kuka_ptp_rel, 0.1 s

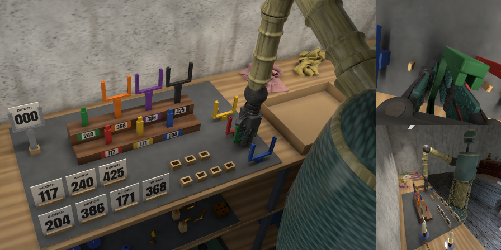R joints 121 33 -18 116 -30 1 115, 487 -536 39, 1 0 -100, 85 -52 1, 17. Torso joints 829. Base. Camera 152 632 1121, 35 -67 -66, -85 -52 8

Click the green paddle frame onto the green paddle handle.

PTP_REL {A1 0.11, A2 0.01, A3 -0.02, A4 0.03, A5 0.01, A6 -0.08, A7 -0.03}
GRIP(0.0)
